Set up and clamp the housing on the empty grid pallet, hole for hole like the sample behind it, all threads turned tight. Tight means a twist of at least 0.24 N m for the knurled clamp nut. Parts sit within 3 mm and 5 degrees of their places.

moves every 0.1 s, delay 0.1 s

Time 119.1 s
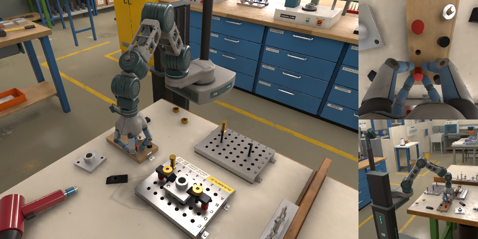C537 R459666427500600500600500509033t500474658i526500657m500526657r474500657e482563484

Rt500503499i497500499m500498499r502500499
R501500500t500509496i486500494m500487495r513500495
Rt500505500i495500500m500496500r504500500
Rt500502501i498500501m500499501r502500501
Rt500500499i498500499m500498500r503500499
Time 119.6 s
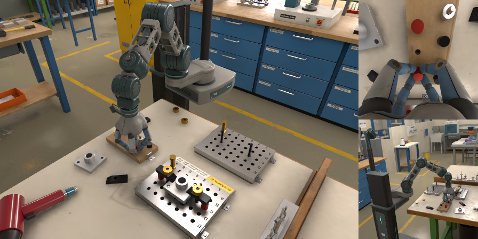C537 R459666427500600500600500509020t500480657i519500657m500520656r480500657e482563484

Rt500509494i484500490m500484491r516500491
Rt500517489i473500482m500473483r527500482
R500498500t500517490i473500482m500474483r528500482
R500491500
R501483499
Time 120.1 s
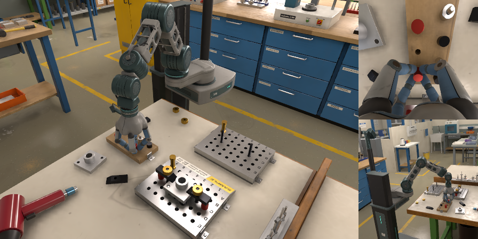C537 R459665427500600500600500509016t500482654i517500655m500517655r482500655e483563484

R502473499e502493511
R505464499
R514455499
R527450497
R542457495
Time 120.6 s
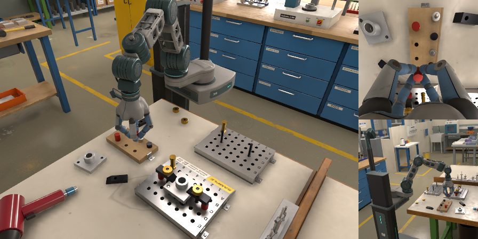C537 R465645426500600500600500509016t500482654i517500655m500517655r482500655e488557491

R553469494
R560482493
R563491493
R564497493t500515492m500476485r527500482
R564500493
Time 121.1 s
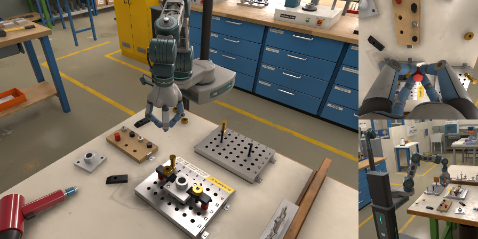C537 R496635423500600500600500509016t500482654i517500655m500517655r482500655e502553493

R564501493
R564500492
R564500492
R564500493e525504488
R564500493e526505487
